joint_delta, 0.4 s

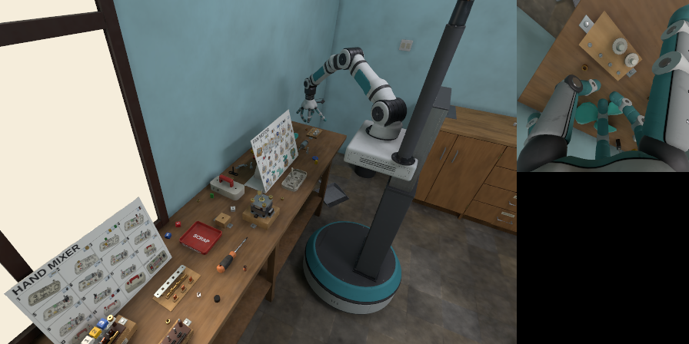R joints 37 59 72 -2 53 -116, 567 -392 103, -7 1 -100, 16 99 0, 23, tips 0 -19 147, 111 -36 131, 12 16 147, -12 16 147, -113 -37 129. Torso joints 742. Base. Camera -25 1291 958, 40 -69 -60, -86 -51 2

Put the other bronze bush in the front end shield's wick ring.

R512574364494558460499t500500500i502499498m500500500r500500500l500500500
